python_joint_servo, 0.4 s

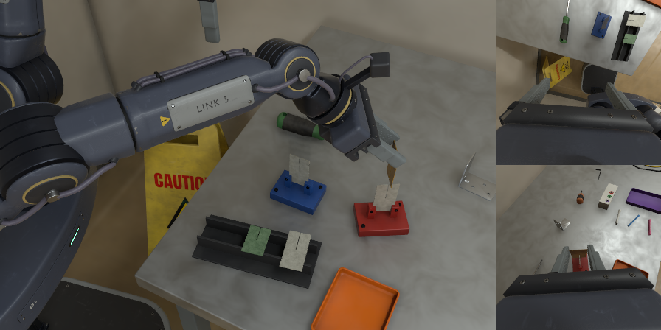R joints -39 71 6 35 -45 49 -145, 685 216 1050, 67 22 -71, 32 -95 1, 35. L joints -3 4 -2 80 -20 95 -1, 399 325 1167, 0 0 -100, 0 -100 0, 110. Torso joints 496. Camera 670 -367 1663, -22 61 -76, 96 29 -4
right.servo_j([-0.674, 1.237, 0.101, 0.610, -0.784, 0.855, -2.532])
right.gripper.move(0.035)
left.servo_j([-0.044, 0.077, -0.036, 1.403, -0.348, 1.659, -0.024])
left.gripper.move(0.110)
torso.move(0.496)

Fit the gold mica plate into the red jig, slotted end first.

right.servo_j([-0.673, 1.242, 0.098, 0.613, -0.785, 0.847, -2.525])
right.gripper.move(0.000)
